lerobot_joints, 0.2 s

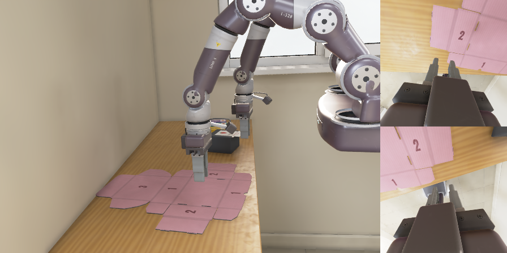R joints 5 21 40 98 -1 21 -4, 404 -221 144, -1 -1 -100, 0 -100 1, 28. L joints 4 35 23 94 0 28 -3, 461 214 150, -1 0 -100, 0 -100 0, 27. Torso joints 830. Base. Camera 186 1190 554, 28 -93 -25, -96 -28 -6
{"right_j1.pos": 5.2, "right_j2.pos": 21.3, "right_j3.pos": 39.7, "right_j4.pos": 97.7, "right_j5.pos": -1.0, "right_j6.pos": 21.4, "right_j7.pos": -4.2, "right_grip.pos": 30, "left_j1.pos": 3.5, "left_j2.pos": 35.2, "left_j3.pos": 22.8, "left_j4.pos": 94.3, "left_j5.pos": -0.4, "left_j6.pos": 27.9, "left_j7.pos": -3.2, "left_grip.pos": 29, "t1.pos": 830.3, "forward.pos": 0.0, "left.pos": 0.0, "turn_left.pos": 0.0}

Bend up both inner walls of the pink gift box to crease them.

{"right_j1.pos": 8.7, "right_j2.pos": 30.6, "right_j3.pos": 35.3, "right_j4.pos": 86.6, "right_j5.pos": -2.9, "right_j6.pos": 27.1, "right_j7.pos": -6.2, "right_grip.pos": 9, "left_j1.pos": 7.7, "left_j2.pos": 41.3, "left_j3.pos": 20.9, "left_j4.pos": 87.3, "left_j5.pos": -2.5, "left_j6.pos": 30.6, "left_j7.pos": -6.0, "left_grip.pos": 10, "t1.pos": 830.3, "forward.pos": 0.0, "left.pos": 0.0, "turn_left.pos": 0.0}
